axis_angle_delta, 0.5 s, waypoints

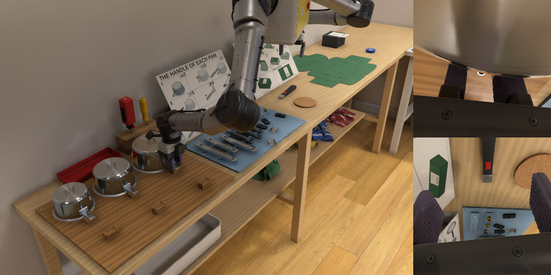R 29 -464 182, 1 14 -99, -100 6 0, 94. L 276 420 35, 0 0 -100, -33 -94 0, 28. Base. Camera -321 1497 865, 34 -79 -51, -93 -37 -4

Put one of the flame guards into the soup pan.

left position: 0.0 0.0 -0.2; gripper: 4.3
base: 0.0 0.0 0.0
